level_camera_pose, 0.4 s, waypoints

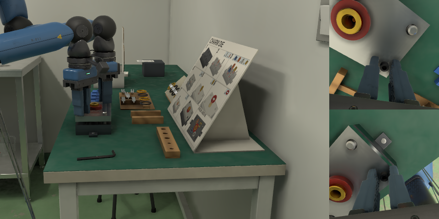R -228 291 1057, 1 100 0, -42 1 -91, 19. L -183 291 1202, 1 100 0, -51 0 86, 19. Base. Camera 361, 1 26 97, 100 -2 0
R443573514501600500458501409019 L454573551501600500449500586019 B500500500

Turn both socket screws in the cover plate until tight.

R443573514501600500457501410000 L454573551501600500449500586000
